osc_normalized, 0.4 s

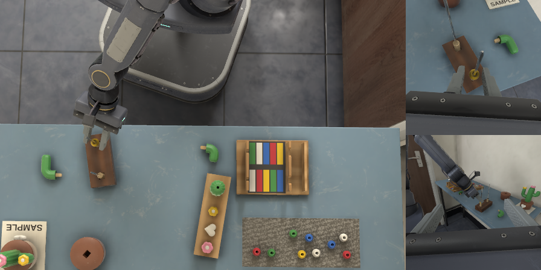R 357 -317 276, 34 93 -11, 94 -33 11, 110. L 534 20 78, 64 -5 -76, -7 -100 0, 31. Base. Camera 604 321 1434, -12 -5 -99, -34 94 0

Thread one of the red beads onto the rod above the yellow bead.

[0.000, 0.000, 0.000, 0.000, 0.000, 0.000, -1.00, -0.175, 0.292, 0.372, -0.011, -0.050, 0.118, 0.44, 0.000, 0.000, 0.000]
